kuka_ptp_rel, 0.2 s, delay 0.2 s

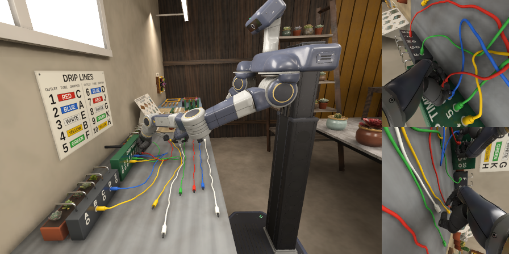R joints 52 40 -103 107 -14 -89 28, 472 -210 28, 16 -64 -75, 97 24 1, 9, tips 18 30 106, 17 65 108, 7 43 74, -10 40 66, -21 39 59. L joints -2 70 -79 40 67 -45 -65, 683 -41 33, 58 25 -78, 0 95 31, 1, tips 20 -35 107, 19 -57 108, 6 -45 63, -10 -43 56, -21 -42 50. Torso joints 561. Base. Camera 366 846 458, 3 -95 -30, -100 -2 -4

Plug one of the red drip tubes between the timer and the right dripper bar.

R: PTP_REL {A1 0.06, A2 -0.01, A3 -0.07, A4 0.10, A5 -0.05, A6 -0.06, A7 0.01}
L: PTP_REL {A1 0.09, A2 0.01, A3 -0.05, A4 0.20, A5 -0.10, A6 -0.03, A7 0.16}
L: GRIP(7.4)
L: SET_thumb({thumb_x -0.2, thumb_y 4.0, thumb_z 0.0})
L: SET_index({index_x -0.3, index_y -4.0, index_z -0.9})
